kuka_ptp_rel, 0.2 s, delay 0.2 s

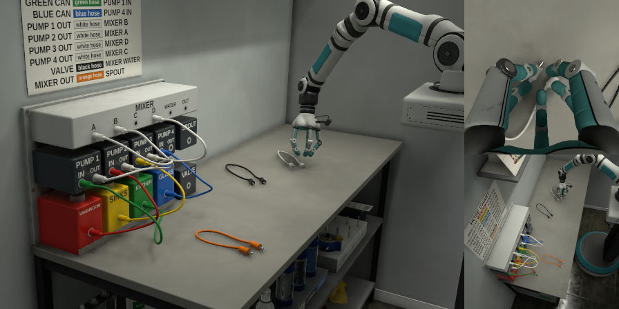R joints 27 67 75 17 53 -61, 585 -206 60, -11 31 -94, 93 37 2, 33, tips 0 -25 147, 23 -7 146, 14 20 147, -15 20 146, -23 -7 146. Torso joints 878. Base. Camera -110 1666 641, 45 -84 -29, -88 -48 3

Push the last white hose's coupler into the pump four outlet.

PTP_REL {A1 0.10, A2 3.08, A3 -2.75, A4 0.63, A5 0.26, A6 -0.58}
GRIP(33.3)
